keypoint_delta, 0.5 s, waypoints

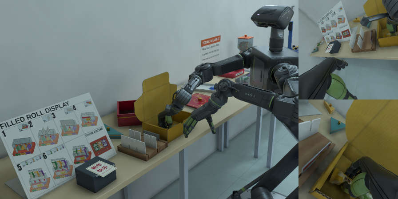R 50 710 1497, 0 100 0, -76 0 64, 17, tips 17 28 125, 21 60 126, 4 60 126, -13 60 122, -28 63 109. L 185 593 1219, 0 100 1, 100 0 1, 96, tips 15 12 123, 21 -106 124, 4 -106 125, -13 -107 122, -28 -104 102. Base. Camera 740, -2 34 94, 100 5 0

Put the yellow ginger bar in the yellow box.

R500509500496500503503500497t500502500i499499500m500499500r500500500l500500500 L500500500500500500500499500
